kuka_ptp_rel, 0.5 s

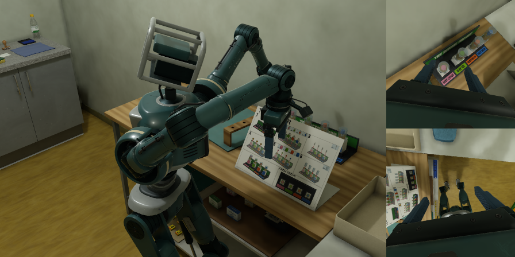R joints 134 18 -102 84 -49 97 -116, 414 -49 446, 0 0 -100, 0 -100 0, 110. L joints -17 134 -76 92 -106 -40 -116, 250 729 216, 60 26 -76, 39 -92 -1, 70. Torso joints 441. Base. Camera 691 -1011 1073, -43 75 -50, 88 48 -4

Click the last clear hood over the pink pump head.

R: PTP_REL {A1 0.00, A2 -0.08, A3 0.01, A4 -0.09, A5 0.01, A6 0.03, A7 0.00}
L: PTP_REL {A1 2.89, A2 9.25, A3 -3.36, A4 8.76, A5 -0.79, A6 -1.61, A7 0.47}
